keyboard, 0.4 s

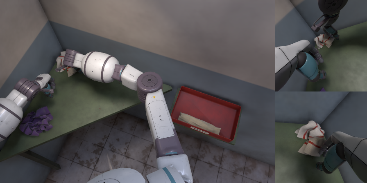R -361 1254 757, 16 98 -7, -34 12 93, 30, tips 21 33 153, 30 83 155, 6 83 155. L -480 1173 562, 3 100 -7, 9 -7 -99, 31, tips 21 -32 153, 30 -83 154, 6 -83 154. Base. Camera 1286, 0 90 43, 100 0 0

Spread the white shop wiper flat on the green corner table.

R> f9
